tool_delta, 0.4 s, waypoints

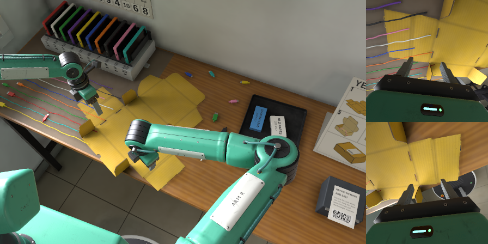R -171 964 434, -10 99 10, 68 14 -72, 73. L -378 962 652, 10 99 -11, 69 -15 -71, 73. Base. Camera 1044, -3 86 51, 100 4 0

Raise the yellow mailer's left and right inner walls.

R529566519492501500531 L528433520509500500531 B500500500
